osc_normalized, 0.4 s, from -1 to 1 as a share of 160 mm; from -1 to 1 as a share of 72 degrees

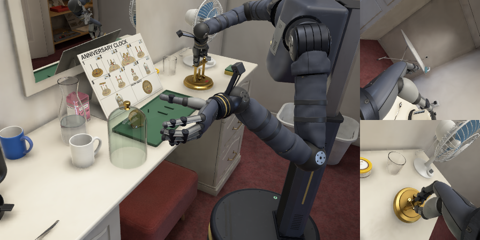R 410 -431 135, 1 0 -100, -2 -100 0, 8, tips 15 35 124, 24 58 125, 6 57 125, -10 41 57, -22 41 52. L 446 562 390, 97 20 12, 19 -98 10, 96, tips 15 12 123, 21 -106 124, 4 -106 125, -13 -107 122, -28 -104 102. Camera 372 1229 762, 5 -86 -51, -99 -9 5

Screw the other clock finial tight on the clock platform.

[0.002, -0.002, 0.006, 0.001, 0.002, -0.300, 0.84, -0.011, -0.083, 0.022, 0.008, 0.044, 0.017, 0.002, 0.035, 0.016, 0.001, -0.001, 0.002, -0.005, 0.003, 0.000, 0.000, 0.000, 0.000, 0.000, 0.000, 0.000, -1.00, 0.000, 0.000, 0.000, 0.000, 0.000, 0.000, 0.000, 0.000, 0.000, 0.000, 0.000, 0.000, 0.000, 0.000, 0.000]
